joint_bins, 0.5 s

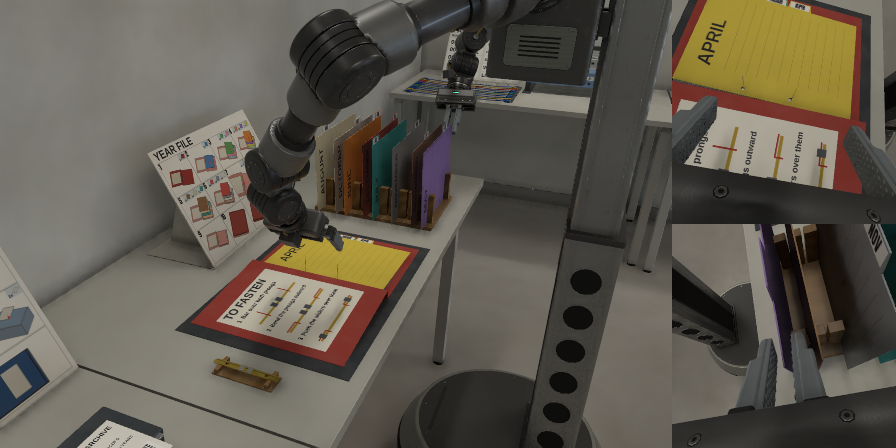R joints 71 78 -121 113 -27 17 28, 293 -349 207, -3 67 -74, 100 -1 -5, 14. L joints 67 59 -122 86 -17 31 -149, 414 338 145, -1 -70 -71, -100 1 0, 110. Torso joints 915. Base. Camera -40 1306 690, 35 -83 -43, -92 -39 1

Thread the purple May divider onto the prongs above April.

128 128 128 128 128 128 128 3 128 128 128 128 128 128 128 255 128 128 128 128
